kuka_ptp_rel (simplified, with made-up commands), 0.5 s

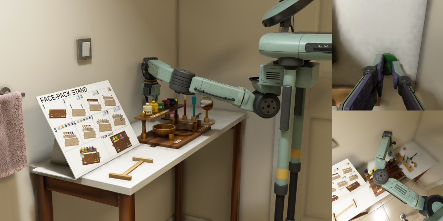R joints -35 106 89 79 75 93 46, 811 -60 849, 1 0 -100, 100 -1 1, 13. Torso joints 544. Base. Camera -208 1742 1324, 45 -87 -22, -89 -46 0

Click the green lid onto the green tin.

PTP_REL {A1 -6.69, A2 6.86, A3 -7.20, A4 1.16, A5 -5.98, A6 7.33, A7 2.30}
GRIP(8.1)
